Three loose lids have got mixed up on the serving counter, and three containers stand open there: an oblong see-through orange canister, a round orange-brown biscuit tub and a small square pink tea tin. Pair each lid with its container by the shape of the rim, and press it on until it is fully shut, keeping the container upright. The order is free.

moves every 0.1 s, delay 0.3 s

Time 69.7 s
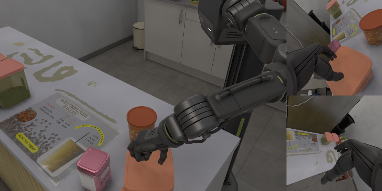C536 R481533487500600500400500491081t513490603i518589604m503590605r489590602l476588586e542495556 L503620348500600500594500466046t513490604i520431605m505431605r492466556l482467550e588570375

hold
L501504502
L501508501
L501511501
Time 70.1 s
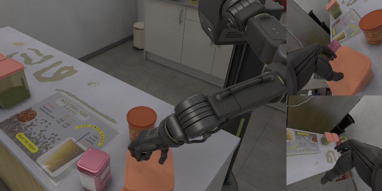C536 R481533487500600500400500491081t513490603i518589604m503590605r489590602l476588586e542495556 L504620348500600500594500466046t513490604i520431605m505431605r492466556l482467550e589570375

L501511501
L501509501
L501508501
L502506501
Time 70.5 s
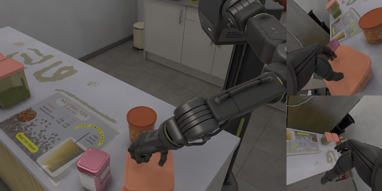C536 R481533487500600500400500491081t513490603i518589604m503590605r489590602l476588586e542495556 L503623348500600500594500466046t513490604i520431605m505431605r492466556l482467550e588569375

L502506502
L502507502
L502510501
L502512501
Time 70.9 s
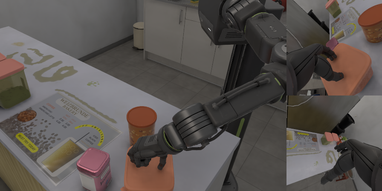C536 R481533488500600500400500491081t513490603i518589604m503590605r489590602l476588586e542495556 L503625348500600500594500466046t513490604i520432605m505431605r492466556l482467550e587568375

L503513501
L503513500t500499501i501499501
L503513500t501498501m501499501
Li501498501
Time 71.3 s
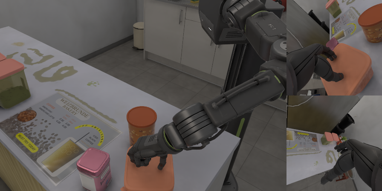C536 R481533488500600500400500491081t513490603i518589604m503590605r489590602l476588586e542495556 L503626348499600500594500466046t512491604i519432605m505432605r492466556l482467550e586567374

hold
Lm500498501
Li502497500
L503511500t502498500
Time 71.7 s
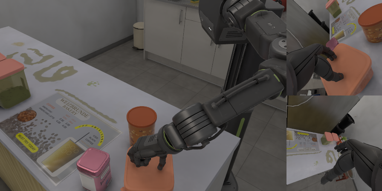C536 R481533488500600500400500491081t513490603i518589604m503590605r489590602l476588586e542495556 L503626348499600499594500466046t512491605i519433605m505432605r492466556l482467550e585566374

L503507500
L503503500t502498500
L503498501t502498500
L502492501
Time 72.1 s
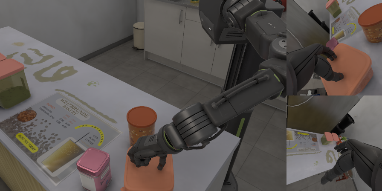C536 R481533488500600500400500491081t513490603i518589604m503590605r489590602l476588586e542495556 L503626348500600499594500466046t512491605i520432605m505432605r492466556l482467550e585566374

L502485502i500499500
L503475504t499506500i499495500m500494500
L506467508t499512500i499490500m500490499
L512464516t499515500i499488500m500487499
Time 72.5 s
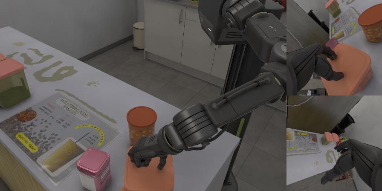C536 R480533487500600500400500491081t513490603i518589604m503590605r489590602l476588586e542495556 L503625348500600500594500466046t514489604i521430605m506430606r492466556l482467550e587569375

L519465526e523524505
L524468532e527526507
L528471534t500502500m500499500e528518507
L526476531e526509506
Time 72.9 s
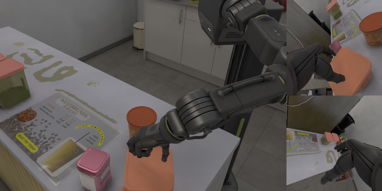C536 R481533488500600500400500491081t513490603i518589604m503590605r489590602l476588586e542495557 L505615351500600500594500466070t513502605i520418606m506419605r492466556l482467550e592575376

L521482526e519503504
L514488518
hold
L503497505
